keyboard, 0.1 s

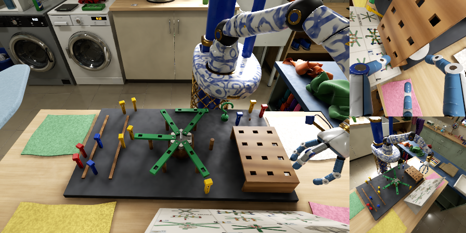R 380 528 330, -61 76 -24, 71 65 26, 83, tips 0 -50 147, 43 25 147, -43 25 147. Base. Camera 614, -1 69 73, 100 1 0

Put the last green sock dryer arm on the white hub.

> d3 f4 s6 k3 j5
